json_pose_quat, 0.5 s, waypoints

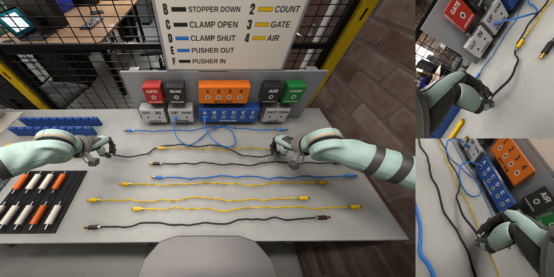R 453 -259 58, 3 -4 -100, 92 39 2, 6, tips 13 29 104, 20 47 105, 4 47 106. L 449 367 60, 0 7 -100, -99 16 1, 6, tips 12 -29 105, 19 -46 105, 5 -49 105. Base. Head 0 45. Camera 132 0 552, 62 0 -78, 0 -100 0
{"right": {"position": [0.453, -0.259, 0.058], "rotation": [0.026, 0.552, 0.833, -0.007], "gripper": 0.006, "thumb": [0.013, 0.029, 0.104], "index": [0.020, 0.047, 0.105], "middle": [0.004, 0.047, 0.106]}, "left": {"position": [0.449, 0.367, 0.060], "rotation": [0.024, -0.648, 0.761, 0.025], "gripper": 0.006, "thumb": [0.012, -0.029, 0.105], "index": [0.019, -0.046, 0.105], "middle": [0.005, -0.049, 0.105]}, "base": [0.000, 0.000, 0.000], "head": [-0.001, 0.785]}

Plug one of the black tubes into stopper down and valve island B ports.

{"right": {"position": [0.464, -0.176, 0.075], "rotation": [0.026, 0.347, 0.937, 0.016], "gripper": 0.000, "thumb": [0.015, 0.046, 0.097], "index": [0.018, 0.038, 0.101], "middle": [0.004, 0.038, 0.101]}, "left": {"position": [0.462, 0.262, 0.080], "rotation": [0.026, -0.396, 0.917, 0.039], "gripper": 0.000, "thumb": [0.015, -0.049, 0.096], "index": [0.017, -0.036, 0.101], "middle": [0.004, -0.040, 0.101]}}
